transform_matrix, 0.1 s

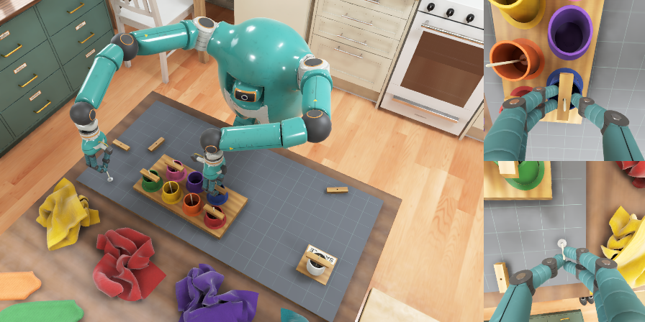R 664 -259 100, 8 7 -99, 100 1 8, 0, tips 0 -7 145, 12 7 147, -12 5 146. L 528 117 90, 1 1 -100, -100 -1 -1, 17, tips 0 18 146, 12 -16 147, -12 -17 147. Base. Camera 1129 569 1207, -52 -31 -79, -51 86 1
right matrix: -0.017 0.997 0.078 0.664 0.997 0.011 0.074 -0.259 0.073 0.079 -0.994 0.100; gripper: 0.000; thumb: 0.000 -0.007 0.145; index: 0.012 0.007 0.147; middle: -0.012 0.005 0.146
left matrix: 0.014 -1.000 0.007 0.528 -1.000 -0.014 0.012 0.117 -0.012 -0.007 -1.000 0.090; gripper: 0.017; thumb: 0.000 0.018 0.146; index: 0.012 -0.016 0.147; middle: -0.012 -0.017 0.147
base: 0.000 0.000 0.000

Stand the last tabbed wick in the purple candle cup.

right matrix: -0.016 0.997 0.078 0.659 0.997 0.010 0.074 -0.249 0.073 0.079 -0.994 0.144; thumb: 0.000 -0.003 0.143; index: 0.012 0.003 0.145; middle: -0.012 0.002 0.145
left matrix: 0.014 -1.000 0.007 0.528 -1.000 -0.014 0.013 0.117 -0.013 -0.007 -1.000 0.104; gripper: 0.024; thumb: 0.000 0.022 0.146; index: 0.012 -0.020 0.147; middle: -0.012 -0.022 0.147
